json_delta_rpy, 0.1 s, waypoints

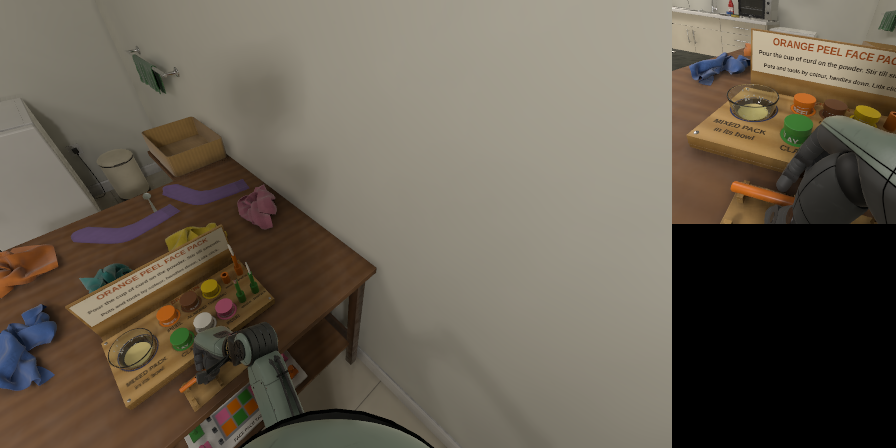R 390 337 24, -30 35 -89, 76 65 0, 9, tips 20 36 149, 21 76 150, 8 52 90, -13 48 80. Base. Head 0 44. Camera 112 0 814, 72 0 -70, 0 -100 0

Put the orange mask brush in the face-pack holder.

{"arm": {"position": {"x": 0.2, "y": 0.0, "z": -0.1}, "rotation": {"roll": 0.0, "pitch": -0.1, "yaw": -0.1}, "grip": 0.01, "thumb": {"thumb_x": 0.0, "thumb_y": 6.0, "thumb_z": 0.0}, "index": {"index_x": 1.0, "index_y": -4.0, "index_z": 0.0}, "middle": {"middle_x": 0.0, "middle_y": -0.1, "middle_z": 0.0}, "ring": {"ring_x": 0.0, "ring_y": 0.0, "ring_z": 0.1}}, "base": {"forward": -0.1, "left": 0.0, "turn_left": 0.0}, "head": {"pan": 0.6, "tilt": 0.3}}
